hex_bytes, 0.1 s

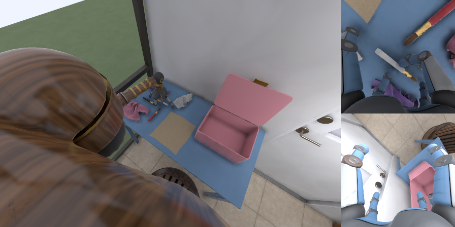R 770 396 85, 0 100 0, -82 0 57, 195, tips 0 -110 179, 109 0 179, 0 109 179, -109 0 179. L -88 876 665, 0 100 0, -53 0 -85, 11, tips 0 15 162, 127 0 171, 0 -16 162, -123 0 173. Base. Head 35 58. Camera 1685, 0 85 53, 100 0 0

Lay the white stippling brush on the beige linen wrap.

8008008008008008000008008008008008008008008008008008008008027F37C7800800800FFF800800800800800800800800800800800800800800800800800
